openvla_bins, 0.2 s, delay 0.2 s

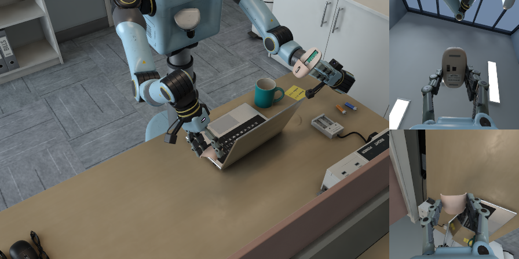R 46 64 1088, 40 76 52, -71 -10 69, 54. L 356 -207 1194, -70 -18 -69, 42 68 -60, 49. Camera 1022, -2 -71 -70

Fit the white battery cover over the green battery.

158 97 123 145 148 121 126 128 128 128 128 128 128 108
